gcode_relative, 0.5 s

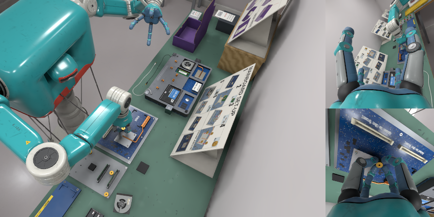R 402 -79 37, -1 0 -100, 40 92 -1, 15, tips 0 -14 124, 14 0 124, 0 15 123, -15 0 124. L 380 231 315, 31 -95 -7, -95 -31 5, 126, tips 0 73 123, 73 0 123, 0 -73 123, -73 0 123. Base. Camera 661 -440 866, -14 53 -84, 92 37 8

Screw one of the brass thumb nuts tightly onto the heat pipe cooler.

T1 G91 G1 X0.0 Y0.0 Z0.0 A0.0 B0.0 C0.0 S0.0
T1 M100 (thumb) 0.0 16.2 -10.4
T1 M100 (index) -22.3 0.0 -14.8
T1 M100 (middle) 0.0 -21.9 -14.5
T1 M100 (ring) 22.5 0.0 -15.7
